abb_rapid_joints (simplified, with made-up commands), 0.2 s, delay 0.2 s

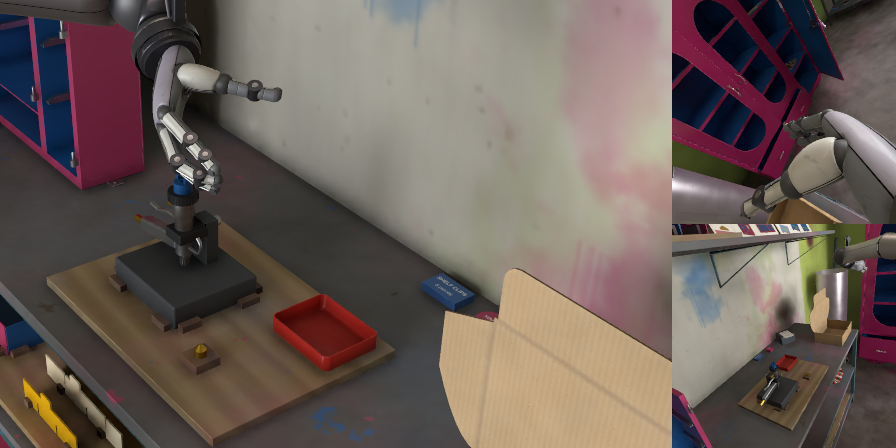R joints 166 -17 -46 101 134 72 14, 283 -484 559, 10 -98 -20, -92 -1 -40, 81, tips 13 -10 103, 18 89 104, 3 90 105, -11 90 102. Torso joints 825. Base. Camera -436 -1016 1003, 74 44 -51, 54 -84 4
MoveAbsJ [166.0,-16.7,-45.8,101.1,133.6,71.5,13.9], v10, fine, tool0;
g_MoveTo 80.6;
Set_thumb [12.5,-10.3,103.3];
Set_index [17.8,89.0,104.3];
Set_middle [3.3,89.6,105.3];
Set_ring [-10.6,89.9,102.2];
Set_torso [824.9];
Set_base [0.0,0.0,0.0];

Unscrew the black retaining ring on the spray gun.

MoveAbsJ [165.9,-16.4,-46.0,101.0,133.5,71.4,13.9], v150, fine, tool0;
Set_base [79.8,75.3,-6.1];
